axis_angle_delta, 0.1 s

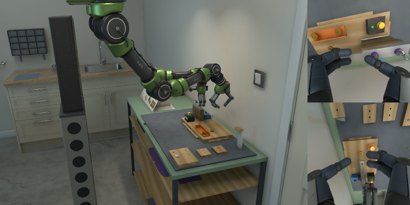R 699 -64 225, 0 0 -100, -100 0 0, 32, tips 0 -25 129, 12 24 130, -12 24 130. L 678 158 162, 0 0 -100, 26 96 0, 27, tips 0 21 128, 12 -23 130, -12 -23 130. Base. Camera -45 -1343 778, 24 91 -34, 96 -27 -3

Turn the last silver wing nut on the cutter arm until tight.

right position: 0.0 0.0 0.0; rotation: -0.99 -0.10 0.01 0.1; gripper: 3.2; thumb: 0.0 0.0 0.0; index: 0.0 0.0 0.0; middle: 0.0 0.0 0.0
left position: -0.5 0.4 -0.1; rotation: -0.02 0.44 0.90 0.2; gripper: 2.8; thumb: 0.0 0.0 0.0; index: 0.0 0.0 0.0; middle: 0.0 -0.1 0.0
base: 0.0 0.0 0.0
